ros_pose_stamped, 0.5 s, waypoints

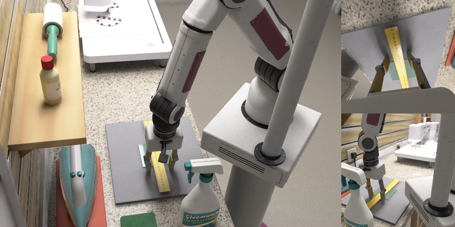R 217 316 776, 10 -10 -99, 71 71 0, 58. Camera -210 1021 1719, 37 -65 -66, -84 -55 6
pose: {position: {x: 0.2168, y: 0.3159, z: 0.7764}, orientation: {x: 0.383, y: 0.921, z: -0.027, w: 0.063}}
gripper: {position: 0.0581}

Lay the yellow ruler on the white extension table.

pose: {position: {x: 0.2168, y: 0.3159, z: 0.7765}, orientation: {x: 0.383, y: 0.921, z: -0.027, w: 0.063}}
gripper: {position: 0.0230}
